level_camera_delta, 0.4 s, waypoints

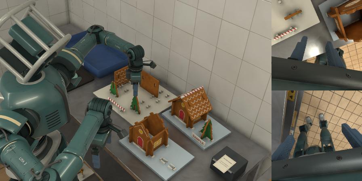R -97 891 796, 0 100 0, -26 0 -97, 110. L 19 968 1262, 0 100 -1, 5 -1 -100, 44. Base. Camera 2061, 1 61 79, 100 -2 0

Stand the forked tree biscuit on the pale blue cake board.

R500500500500500500500 L446536623500553500500 B500500500
